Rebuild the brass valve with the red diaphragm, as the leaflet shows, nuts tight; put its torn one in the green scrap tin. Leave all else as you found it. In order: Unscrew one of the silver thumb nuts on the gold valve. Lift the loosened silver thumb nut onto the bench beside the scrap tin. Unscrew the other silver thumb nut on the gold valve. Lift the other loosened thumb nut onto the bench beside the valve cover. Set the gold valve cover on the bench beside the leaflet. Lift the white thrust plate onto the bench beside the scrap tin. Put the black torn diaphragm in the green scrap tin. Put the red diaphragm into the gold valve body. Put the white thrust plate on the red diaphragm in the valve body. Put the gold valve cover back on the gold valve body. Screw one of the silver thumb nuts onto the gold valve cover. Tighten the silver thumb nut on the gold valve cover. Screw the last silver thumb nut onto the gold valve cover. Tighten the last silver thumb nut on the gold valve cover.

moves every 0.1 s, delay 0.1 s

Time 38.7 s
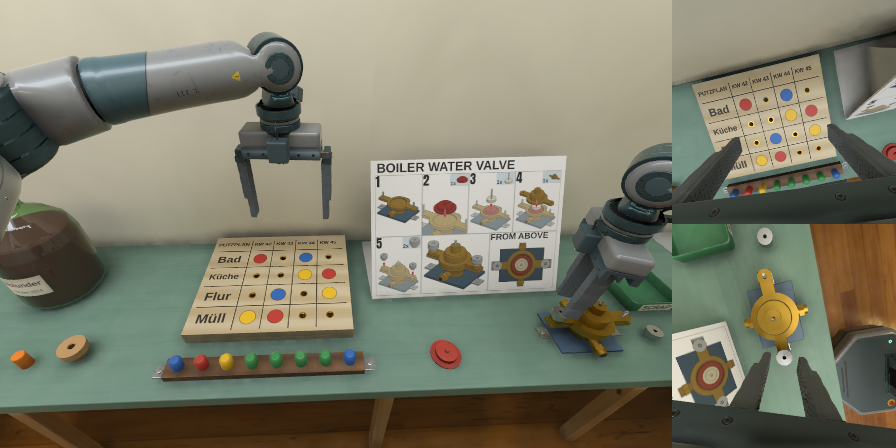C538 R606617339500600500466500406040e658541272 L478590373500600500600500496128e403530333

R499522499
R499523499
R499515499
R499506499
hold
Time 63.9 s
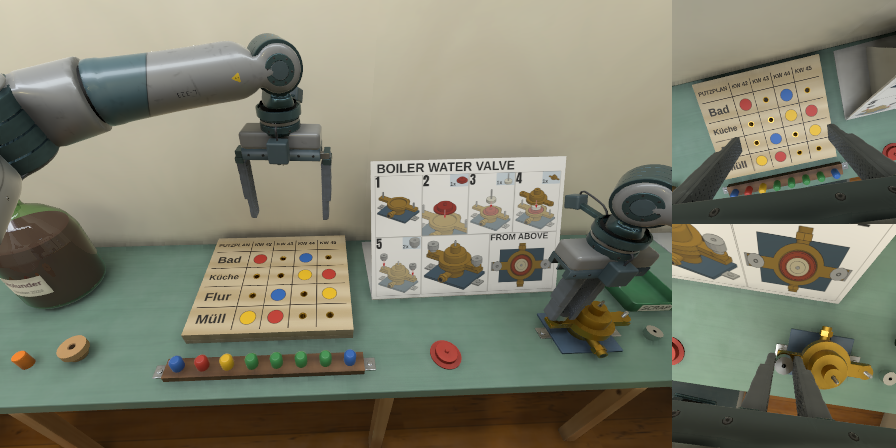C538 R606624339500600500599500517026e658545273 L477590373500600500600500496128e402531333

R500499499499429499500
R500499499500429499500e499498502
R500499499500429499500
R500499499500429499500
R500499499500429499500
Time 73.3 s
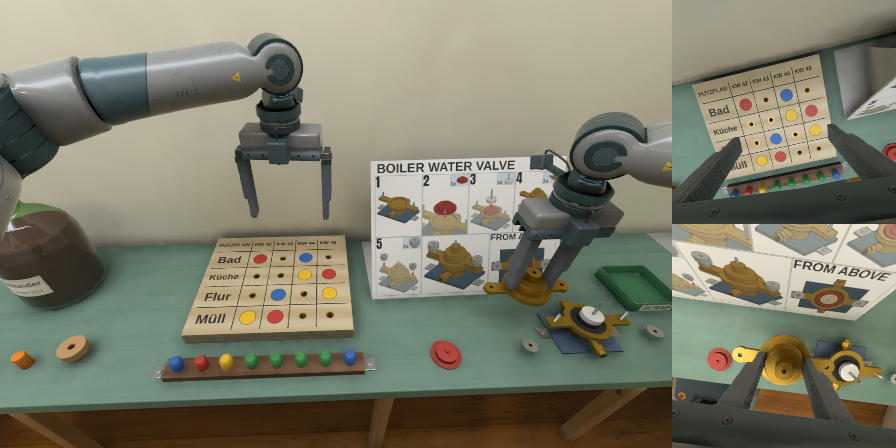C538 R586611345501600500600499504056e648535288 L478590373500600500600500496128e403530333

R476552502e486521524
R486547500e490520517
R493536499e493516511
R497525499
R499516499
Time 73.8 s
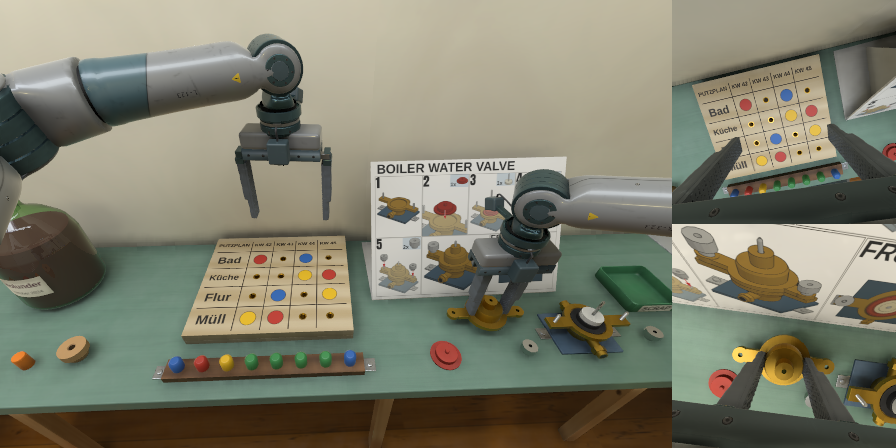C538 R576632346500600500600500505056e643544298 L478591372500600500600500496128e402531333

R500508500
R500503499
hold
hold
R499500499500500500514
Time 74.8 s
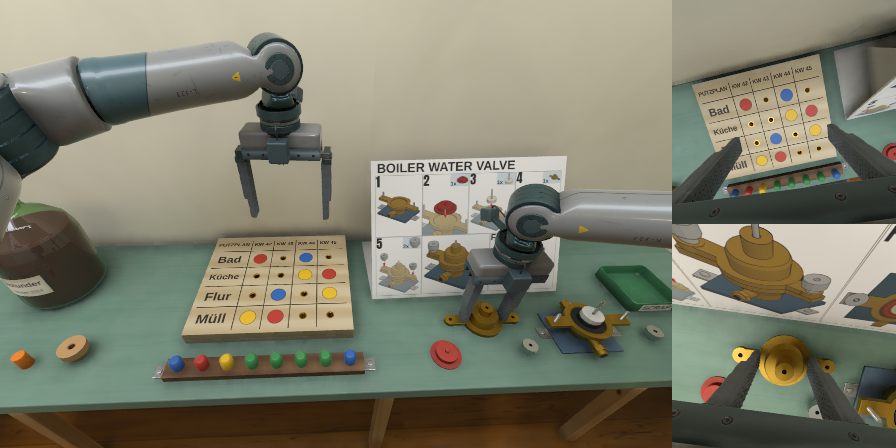C538 R576637346500600500600500505070e642546299 L478590373500600500600500496128e403530333

R502461499
R507448498
R516444496500500500496e509475483
R529447494
R541454492499500500495
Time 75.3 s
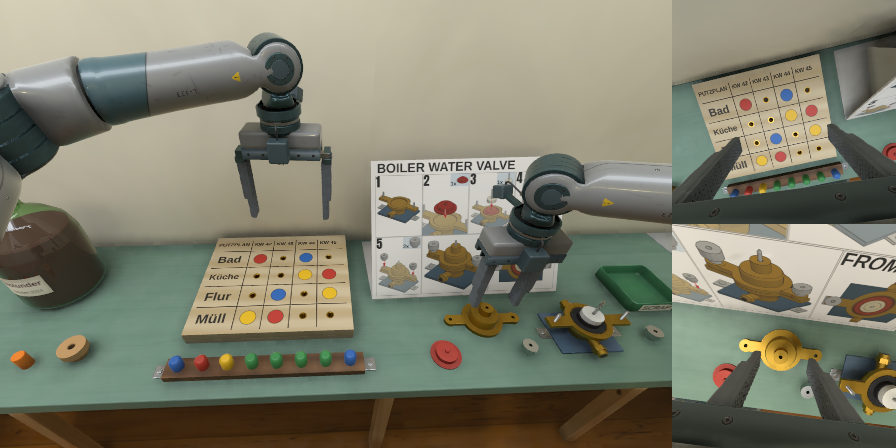C538 R578621346500600501600500505066e645540295 L478590373500600500600500496128e403530333

R551464491
R557473491499500499496
R560482490500500499500
R561490489500500499495e520507461
R561498489e518508462
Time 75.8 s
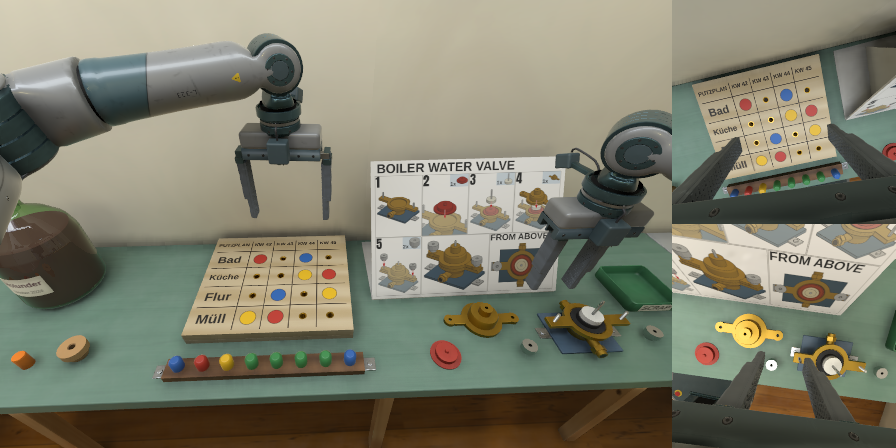C538 R599607343500600500600500505057e655537278 L478591373500600500600500496128e402531333

R555505491
R544512493
R529514495
R515510497
R505504498
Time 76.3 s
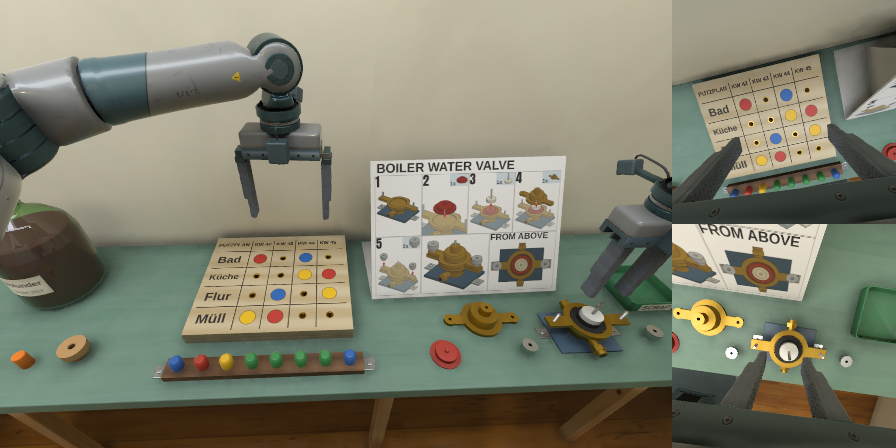C538 R621609340500600500600500505052e661541265 L477590373500600500600500496128e402531333

hold
hold
hold
R499509499
R498519499
R498527499
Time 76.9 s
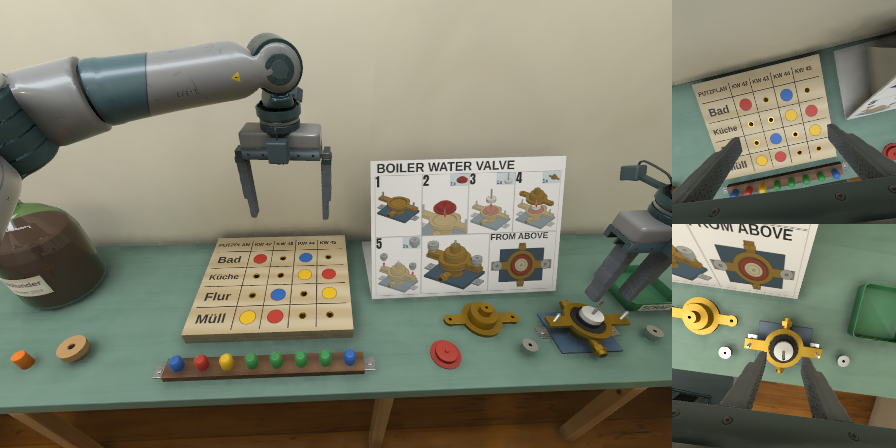C538 R622611340501600500600499505052e661542264 L477590373500600500600500496128e402531333

R499528499
R499525499
R499522498
R499516499
R499510499
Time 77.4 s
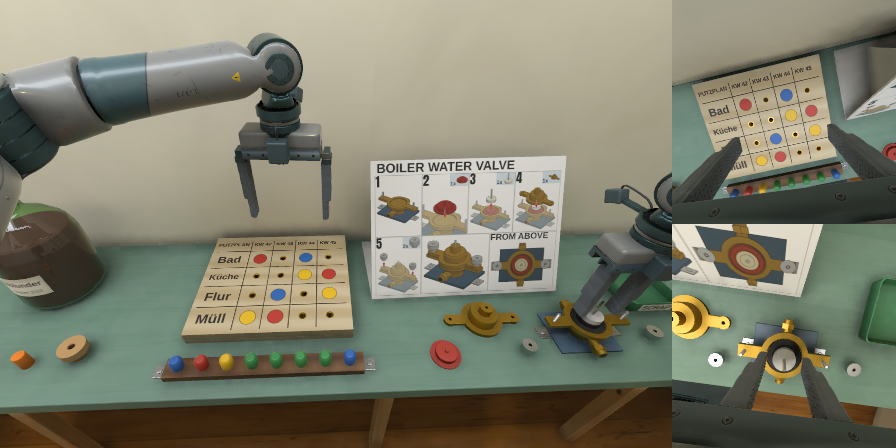C538 R622623340501600500600499505052e661546265 L477590373500600500600500496128e402531333

R499504500
hold
hold
R499499499500500500476
hold
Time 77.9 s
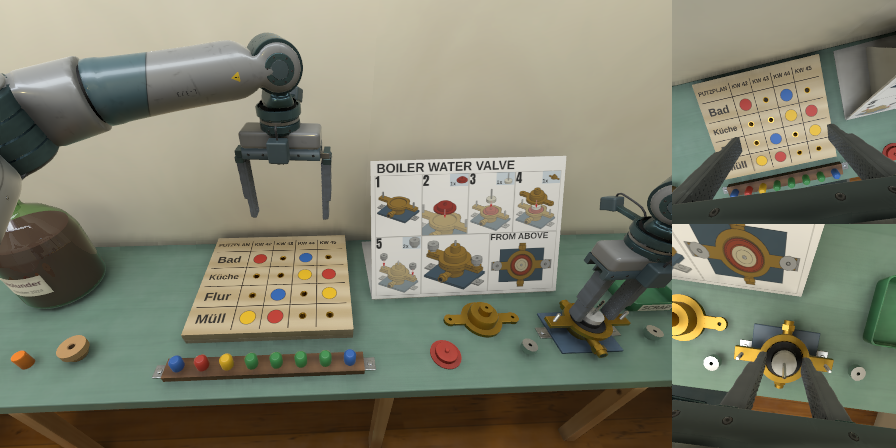C538 R622626340501600500600499505052e661547265 L477590373500600500600500496128e402531333

hold
hold
R499497499500500500490
R499492499500500500490
R500485500
R505478505
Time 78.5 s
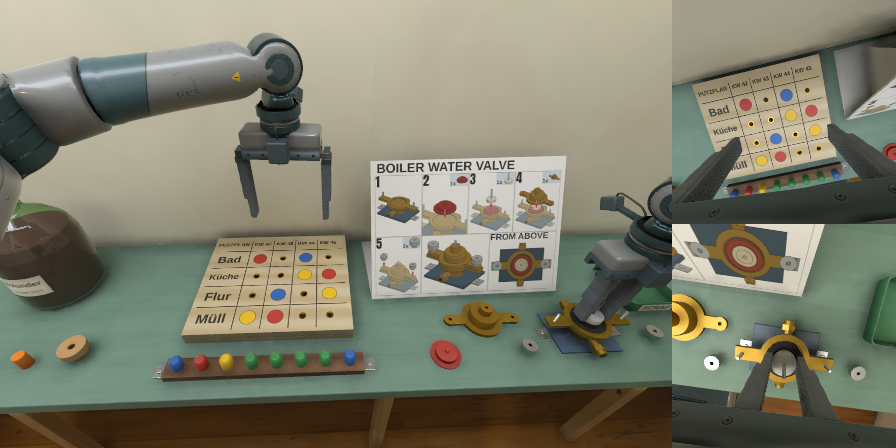C538 R622625340500600500600500505035e661547265 L477590373500600500600500496128e402531333

R511474513
R521480524e494489514
R529490534
R533505538
R533518537
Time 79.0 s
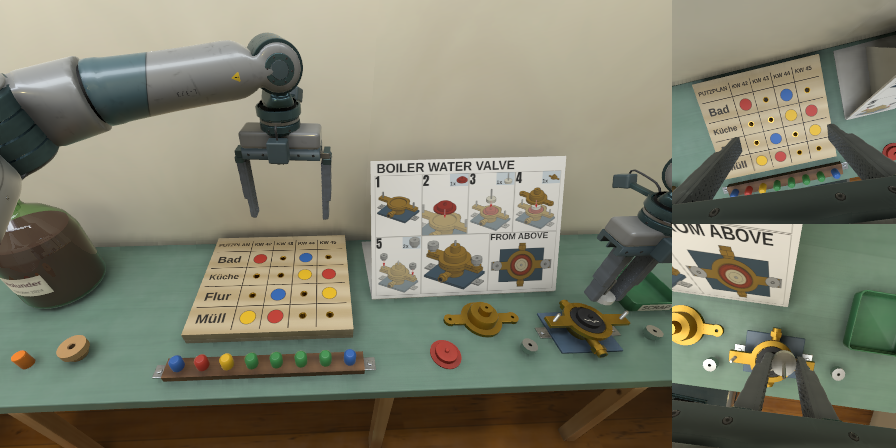C538 R628618347500600500600500505035e660543268 L477590373500600500600500496128e402531333

R527531531
R521539524
R513540515
R507535508
R503527503
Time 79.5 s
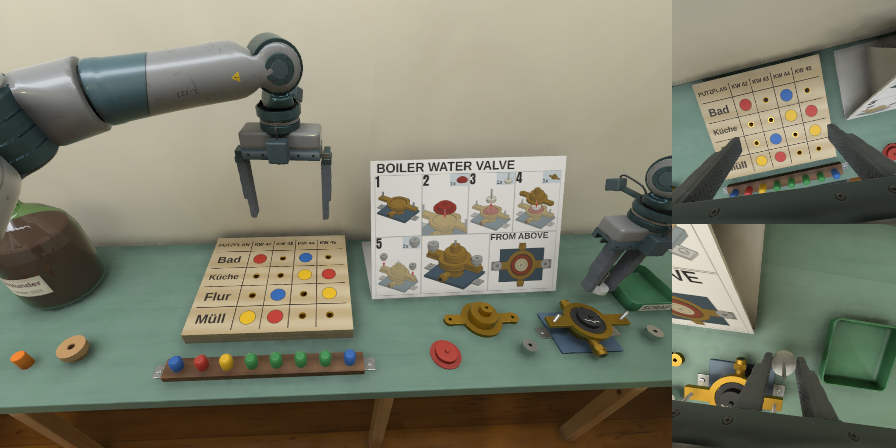C538 R639630359500600499600500505035e656547277 L477590373500600500600500496128e402530333

R501519500
R499511499
R499506499
hold
hold
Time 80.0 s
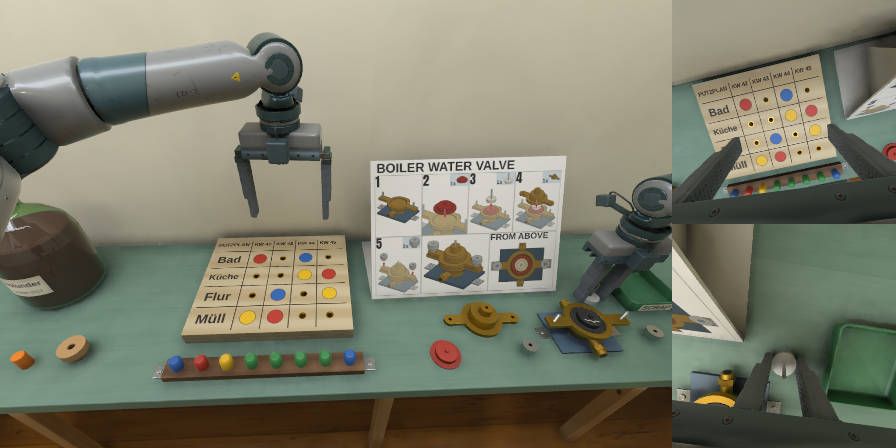C538 R640639360500600500600500505035e656550279 L477590373500600500600500496128e402530333

hold
hold
R499499499500500500515
hold
hold
hold
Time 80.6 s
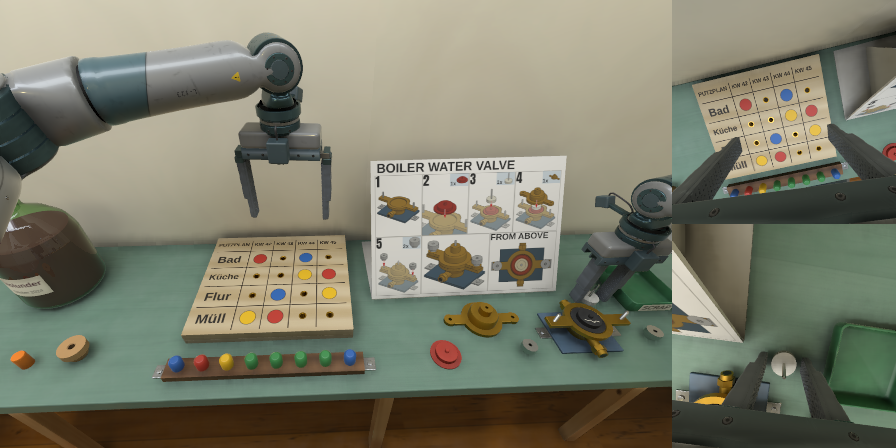C538 R640639360500600500600500505050e656550279 L477590373500600500600500496128e402531333

R499496499
R499482499
R499466499e500486498
R498448499500500500503
R495440495
R484448482
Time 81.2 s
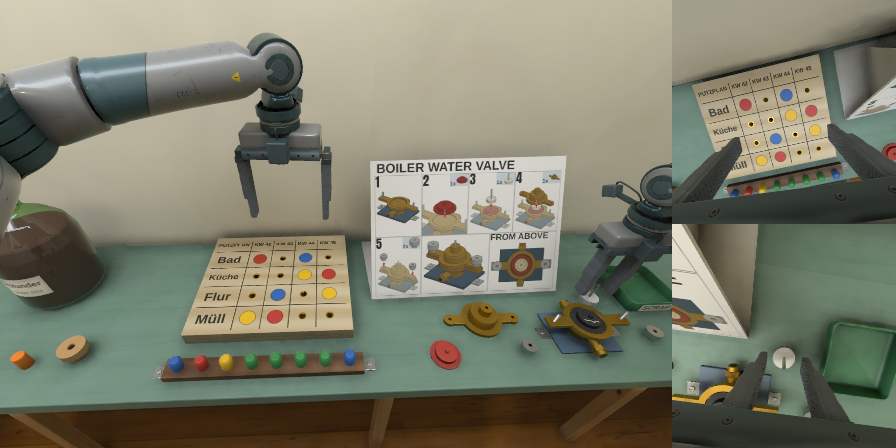C538 R640630360500600500600500505053e656547277 L477590373500600500600500496128e402531333

R471463467
R462482455
R459494452
R465506458
R473513469
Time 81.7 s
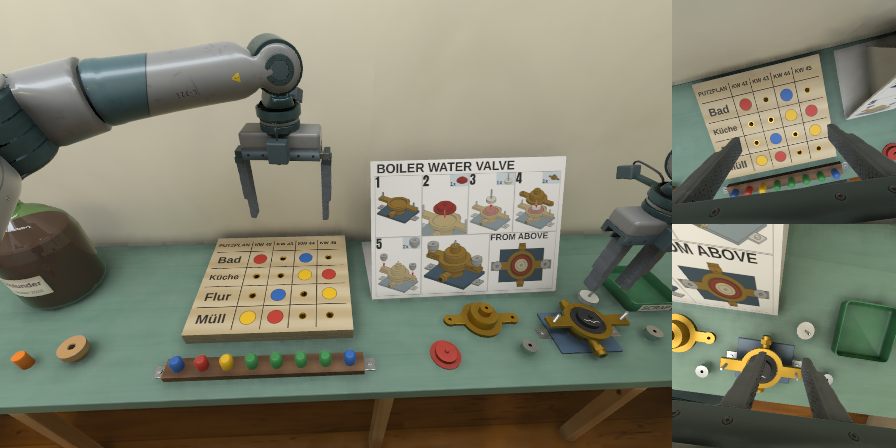C538 R629616348501600500600499505053e660544268 L477590373500600500600500496128e402531333

R483512481
hold
hold
hold
hold
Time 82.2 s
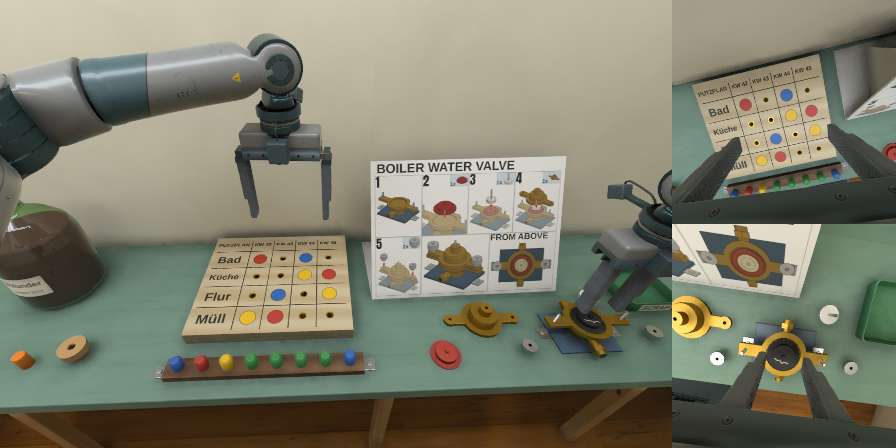C538 R622620340501600500600499505053e661546265 L477591373500600500600500496128e402531333

hold
R499507499
R499515499e499500503
R499519499
R499518499
R499513499
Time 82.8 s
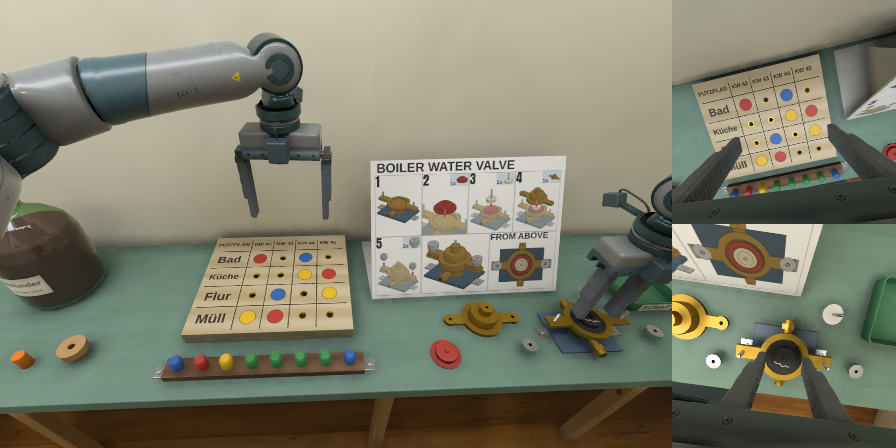C538 R622624340500600500600500505053e661545265 L477590373500600500600500496128e402530333

R499509499
hold
hold
R499499499
R499499499501500500475
hold
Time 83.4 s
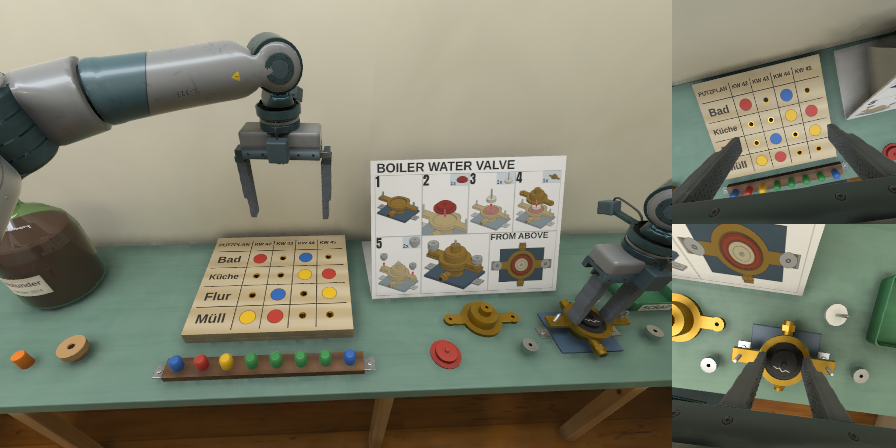C538 R622628340500600500600500505053e661546265 L477590373500600500600500496128e402530333

hold
hold
R499498499500500500490
R499492499500500500490
R500484500500500500490
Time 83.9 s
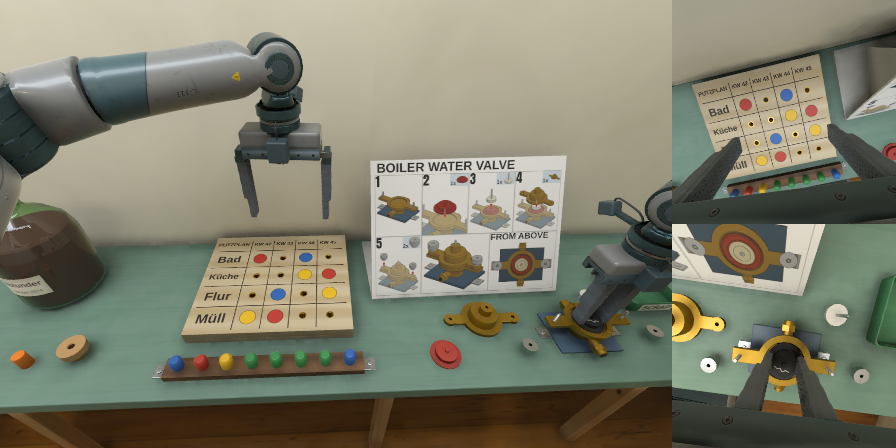C538 R622628340500600500600500505034e661547265 L477590373500600500600500496128e402530333

R503474501
R508468504
R521470511
R535476519
R545485524
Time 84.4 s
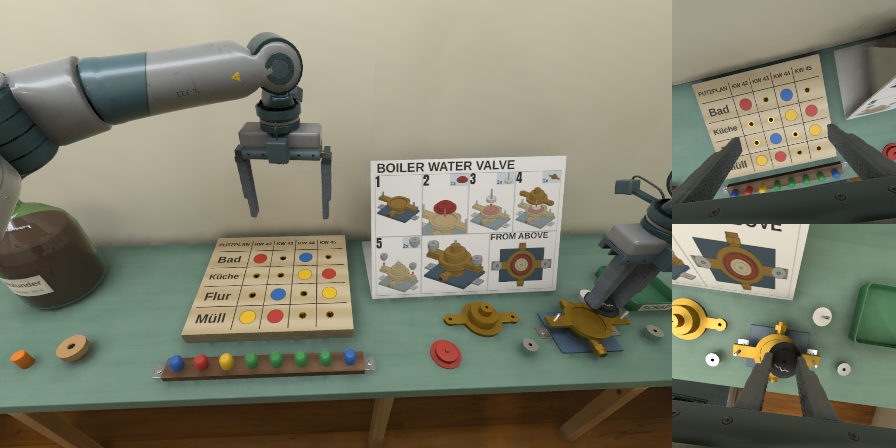C538 R627617342500600500600500505035e662545264 L477590373500600500600500496128e402530333

R550491527
R551496528e494496516
R552499528e492495521
R552503528
R551506528
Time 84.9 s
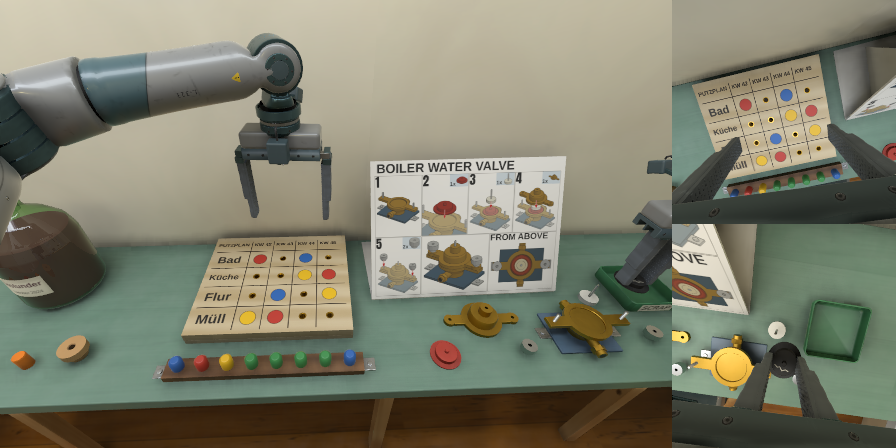C538 R648615354499600499600501505035e660544269 L477590373500600500600500496128e402531333

R549513526
R545518524
R536522519
R524523513
R512517506
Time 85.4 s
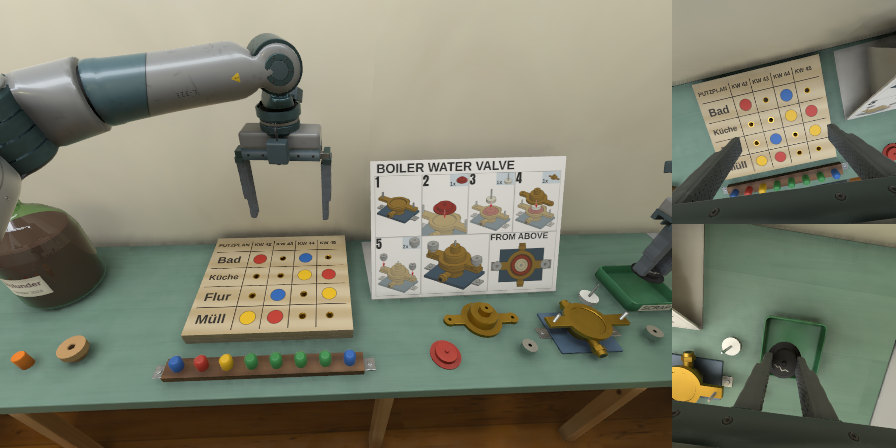C538 R667622364499600500600501504035e655545279 L477590373500600500600500496128e402531333

hold
hold
hold
hold
R498508500
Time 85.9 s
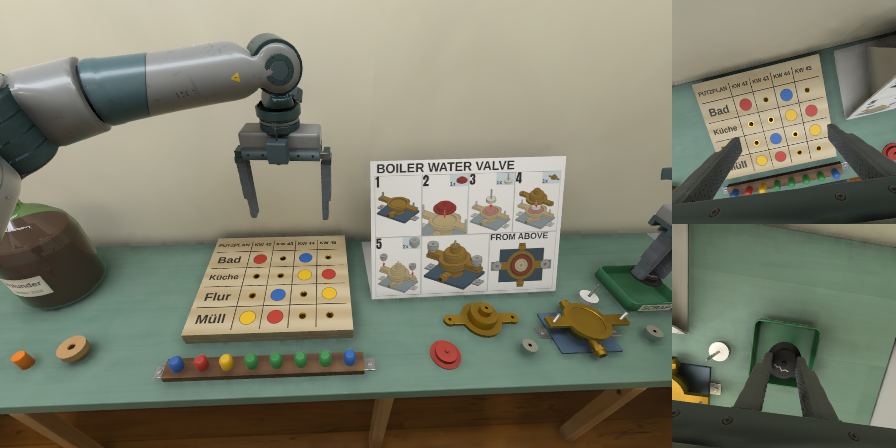C538 R669626365500600500600500505035e654547281 L477590373500600500600500496128e402531333

R498517500
R498524500
R499524500
R499519499
R499514499
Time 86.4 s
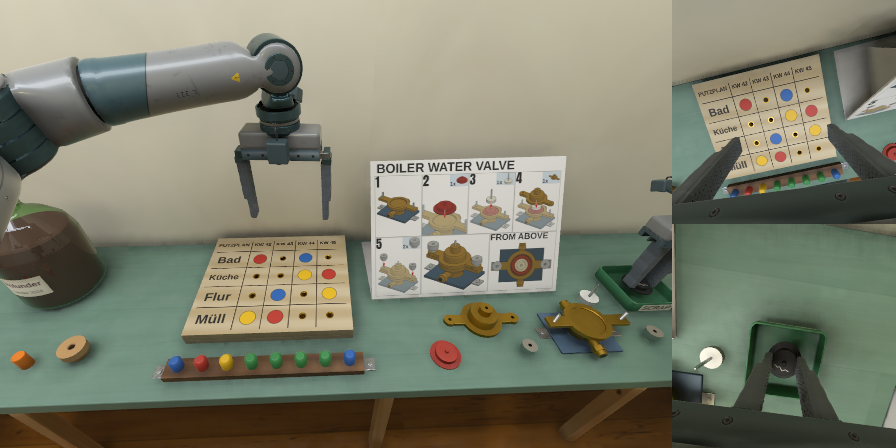C538 R669634366500600500600500505035e654550282 L477590373500600500600500496128e402531333

R499508499
R499505499
hold
hold
R499500499500500500517
hold
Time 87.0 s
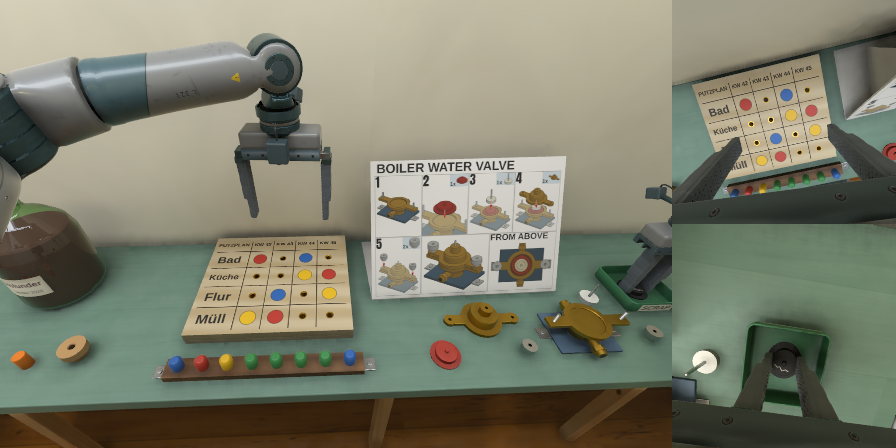C538 R669637366500600500600500505035e654552283 L477590373500600500600500496128e402531333

hold
hold
R499495499
R499482499
R497468498
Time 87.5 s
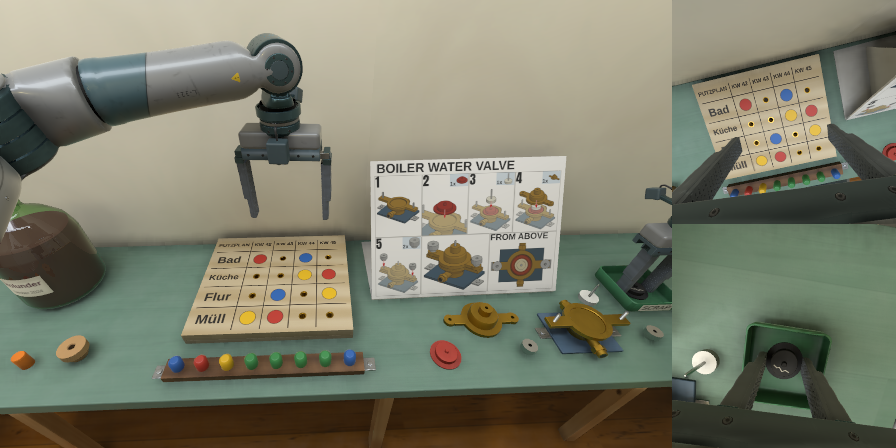C538 R669638366500600500600500505052e653552283 L477590373500600500600500496128e402531333

R487459495e502480495
R475458491e504479489
R459467486e506484487
R447478482500500500503
R440488479
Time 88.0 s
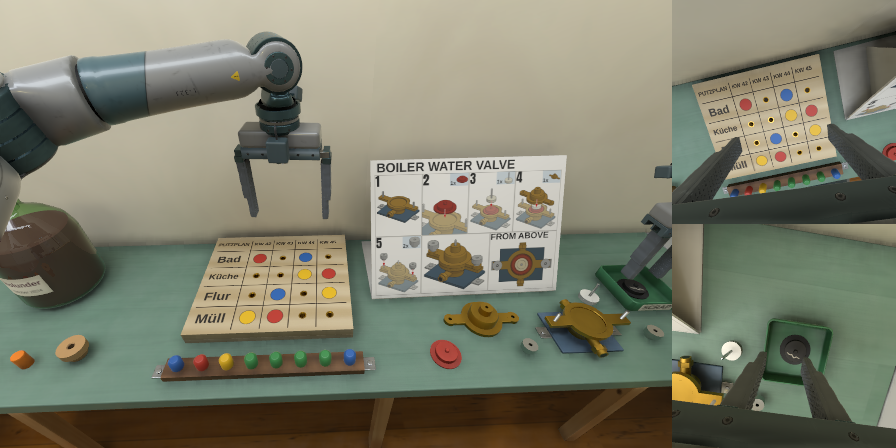C538 R662623364500600501600500505052e656545278 L477590373500600500600500496128e402530333

R437492479
R436494478
R436495479
R436496478
R436498478e496495508
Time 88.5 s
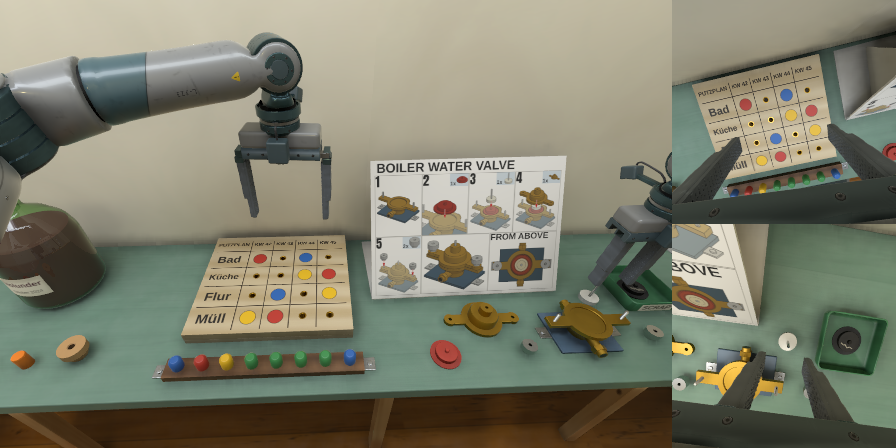C538 R636620355501600501600499505055e658544272 L477590373500600500600500496128e402531333

R436499478
R435499478
R435500478
R435500479
R436501479e485494527
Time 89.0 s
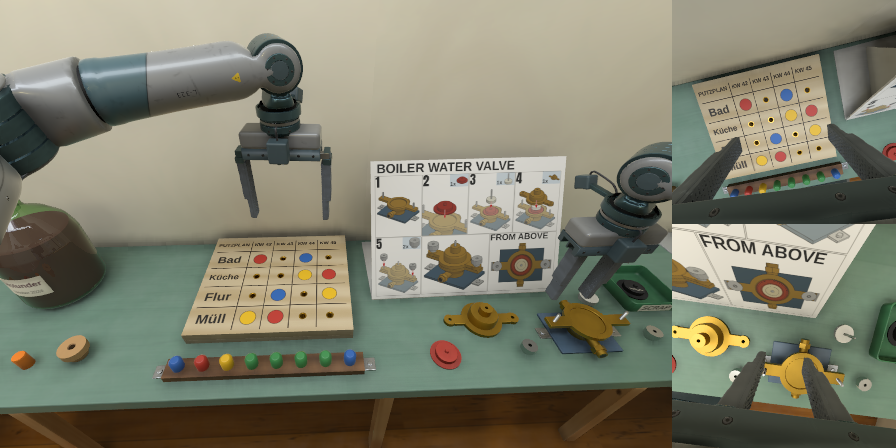C538 R610619346501600501600499505055e657542276 L477591373500600500600500496128e402531333

R436502479499500501503e483493530
R436502478e479491533
R436503478
R436504478
R437506478
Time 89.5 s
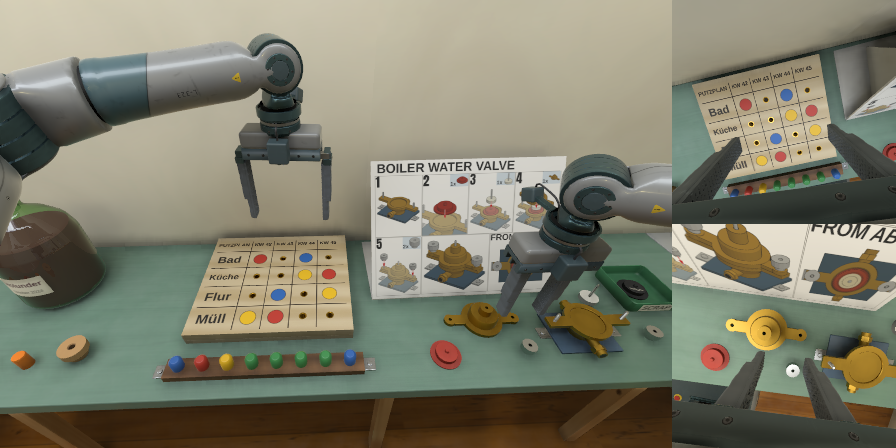C538 R583620338501600501600499505058e650539287 L478590373500600500600500496128e403531333

R438508479
R441510480e464499542
R451513483e468501536
R463515487
R478511492
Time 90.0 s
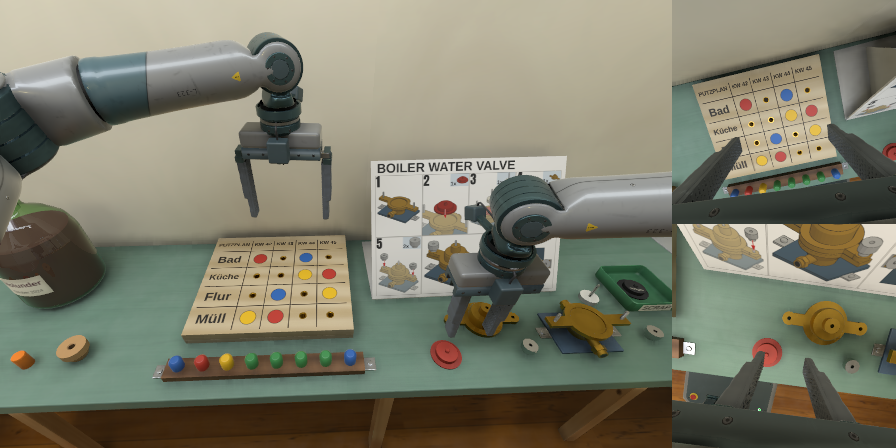C538 R558624329501600500600499505058e636538304 L478590373500600500600500496128e403530333

R489506496
hold
hold
R500499499
hold
hold
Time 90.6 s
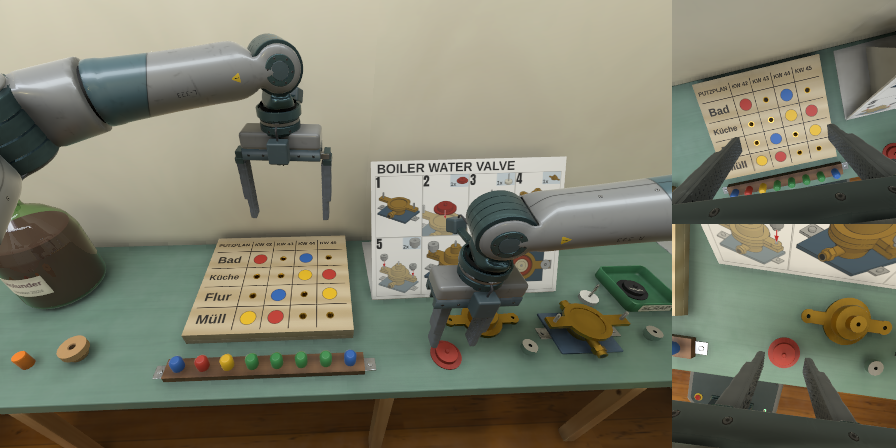C538 R552628327500600500600500505058e632540309 L478591373500600500600500496128e403531333

hold
R501499500
hold
hold
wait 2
R499510498
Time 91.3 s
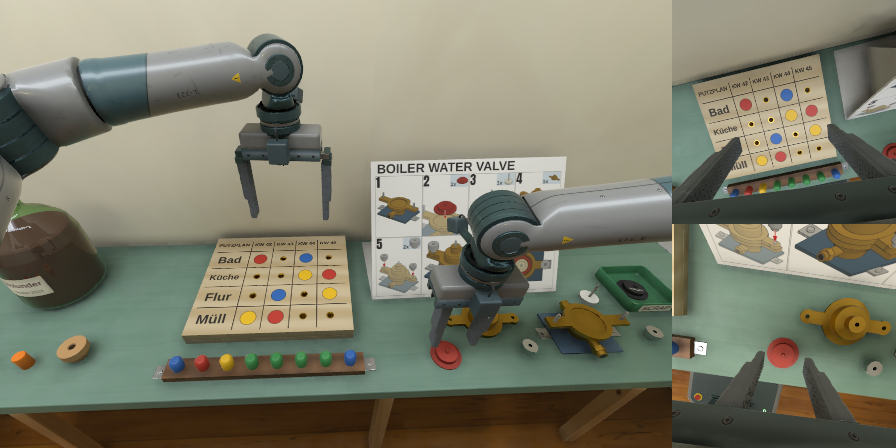C538 R553628328500600500600500505058e633540308 L478591373500600500600500496128e403531333

R498520498
R498526498
R499525499
R500518499
R500511499
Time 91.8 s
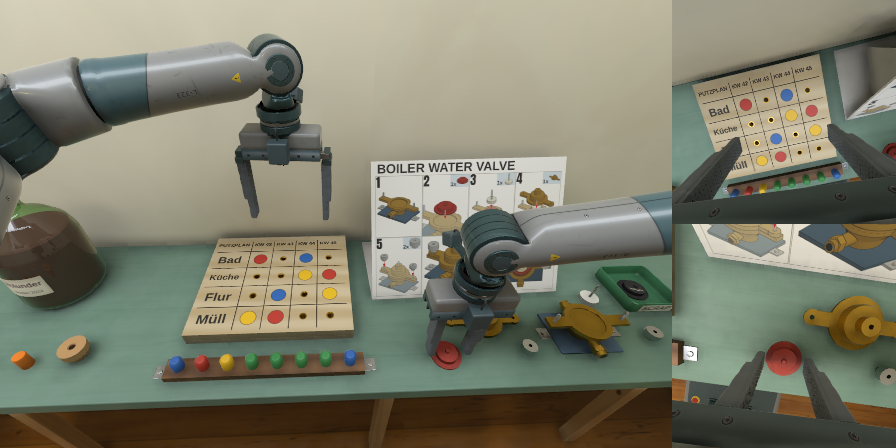C538 R552636327500600500600500505058e632545310 L478591373500600500600500496128e403531333

R499505499
hold
hold
hold
R500499499500500500470
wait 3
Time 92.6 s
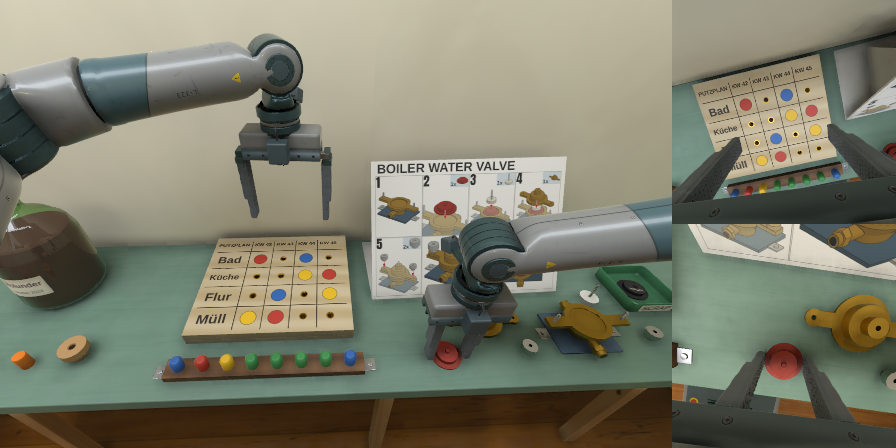C538 R552639327500600500600500505058e632547310 L478591373500600500600500496128e403531333

R499499499
hold
hold
hold
R502491499500500500490
R507476500500500500490e507484492
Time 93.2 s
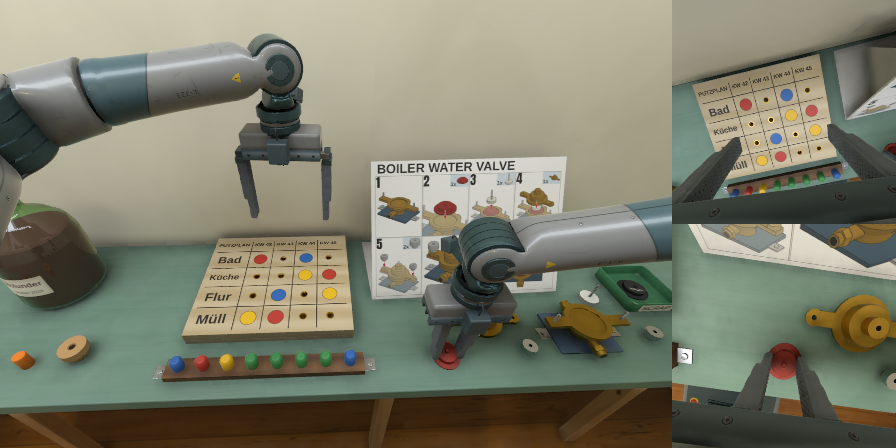C538 R552638327500600500600500505035e632547310 L478591373500600500600500496128e403531333

R518463503500500500490e515475482
R533457505
R547459507
R556465508
R562473509
